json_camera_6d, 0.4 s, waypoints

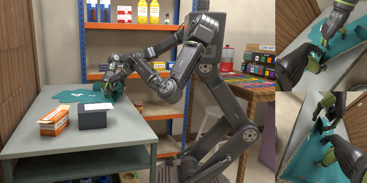R -169 14 1317, -11 96 27, -14 25 -96, 75, tips 14 3 124, 24 96 125, 6 90 125, -10 41 61, -22 40 55. L -115 7 1216, 0 92 39, 99 5 -11, 41, tips 15 -18 124, 24 -75 126, 6 -75 125, -9 -41 66, -22 -39 59. Base. Camera 372, 2 -97 -26
{"right": {"position": [-0.169, 0.014, 1.317], "rotation": [0.984, 0.143, -0.106, -0.139, 0.250, -0.958], "gripper": 0.075, "thumb": [0.014, 0.003, 0.124], "index": [0.024, 0.096, 0.125], "middle": [0.006, 0.090, 0.125], "ring": [-0.010, 0.041, 0.061], "little": [-0.022, 0.040, 0.055]}, "left": {"position": [-0.115, 0.007, 1.216], "rotation": [0.123, -0.387, 0.914, 0.992, 0.047, -0.114], "gripper": 0.041, "thumb": [0.015, -0.018, 0.124], "index": [0.024, -0.075, 0.126], "middle": [0.006, -0.075, 0.125], "ring": [-0.009, -0.041, 0.066], "little": [-0.022, -0.039, 0.059]}, "base": [0.000, 0.000, 0.000]}

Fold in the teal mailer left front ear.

{"right": {"position": [-0.167, 0.032, 1.328], "rotation": [0.985, 0.136, -0.107, -0.138, 0.251, -0.958], "gripper": 0.076, "thumb": [0.015, 0.003, 0.125], "index": [0.023, 0.093, 0.126], "middle": [0.006, 0.092, 0.125], "ring": [-0.010, 0.041, 0.063], "little": [-0.021, 0.039, 0.057]}, "left": {"position": [-0.115, 0.008, 1.220], "rotation": [0.123, -0.386, 0.914, 0.992, 0.046, -0.115], "gripper": 0.024, "thumb": [0.015, -0.030, 0.123], "index": [0.023, -0.072, 0.125], "middle": [0.006, -0.062, 0.125], "ring": [-0.010, -0.041, 0.066], "little": [-0.021, -0.039, 0.059]}, "base": [0.000, 0.000, -0.001]}
